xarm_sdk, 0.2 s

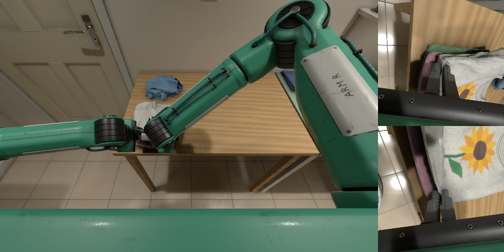R 465 78 69, 46 -1 -89, 89 0 46, 4. L 468 216 70, 47 0 -89, 89 1 47, 5. Base. Head 0 53. Camera 129 2 602, 60 0 -80, 0 -100 0
right.set_servo_cartesian([465.2, 78.1, 68.9, 152.6, 0.3, 90.0])
right.set_gripper_position(33)
left.set_servo_cartesian([468.2, 215.6, 70.1, 152.3, 0.1, 90.7])
left.set_gripper_position(38)
base.move(0.0, 0.0, 0.0)
head.move(-0.1, 52.8)

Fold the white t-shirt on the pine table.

right.set_servo_cartesian([474.2, 78.0, 84.1, 153.2, 0.4, 90.0])
right.set_gripper_position(19)
left.set_servo_cartesian([477.1, 215.6, 85.0, 152.3, 0.2, 90.2])
left.set_gripper_position(23)
base.move(0.0, 0.1, 0.0)
head.move(-0.2, 52.8)
